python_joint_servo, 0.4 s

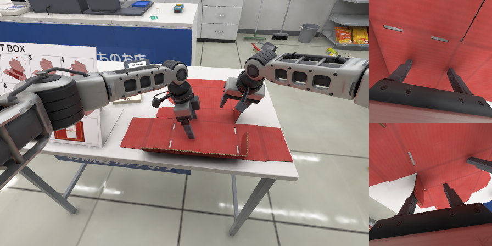R joints 88 18 -106 62 86 -54 48, 626 -89 864, 36 14 -92, -2 99 14, 64. L joints 75 14 -89 55 92 -69 -51, 558 44 817, 0 -28 -96, 100 1 0, 89. Torso joints 391. Base. Head 8 45. Camera 118 11 1267, 70 10 -71, 14 -99 0
right.servo_j([1.537, 0.314, -1.847, 1.081, 1.508, -0.943, 0.839])
right.gripper.move(0.064)
left.servo_j([1.314, 0.244, -1.552, 0.956, 1.613, -1.209, -0.890])
left.gripper.move(0.089)
torso.move(0.391)
base.move(0.000, 0.000, 0.000)
head.move(0.139, 0.787)

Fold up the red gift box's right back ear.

right.servo_j([1.428, 0.287, -1.770, 1.014, 1.554, -0.824, 0.791])
right.gripper.move(0.035)
left.servo_j([1.289, 0.231, -1.559, 0.933, 1.607, -1.186, -0.909])
left.gripper.move(0.090)
torso.move(0.390)
head.move(0.137, 0.786)
